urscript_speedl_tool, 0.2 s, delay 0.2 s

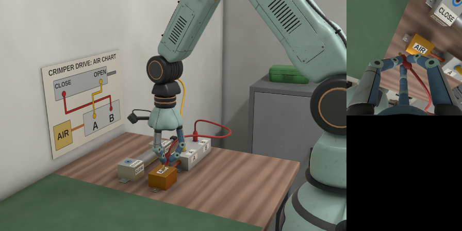R -32 449 1018, -2 100 -4, 49 4 87, 12, tips 0 -12 145, 14 7 145, -14 6 145. Base. Camera 557, -1 31 95, 100 2 0

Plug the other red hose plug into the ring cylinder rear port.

speedl(in_tool([0.144, 0.055, -0.029, -0.70, -0.01, 0.04]), a=5)
rq_move(254)
set_thumb([0.000, 0.000, 0.000])
set_index([0.000, 0.000, 0.000])
set_middle([0.000, 0.005, -0.005])
set_base([0.000, 0.000, 0.00])
